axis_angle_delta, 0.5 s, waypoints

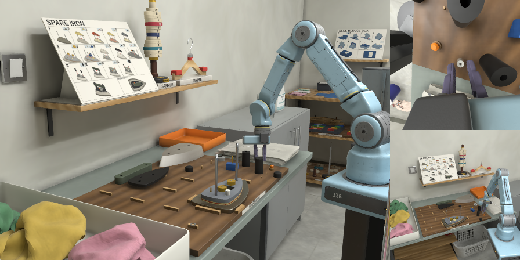R 135 -386 55, 19 19 -96, 71 -70 0, 21. Base. Camera 1424 517 513, -69 -69 -22, -70 71 0

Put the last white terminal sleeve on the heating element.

position: 0.0 -0.1 -1.8
base: 0.0 0.0 0.0
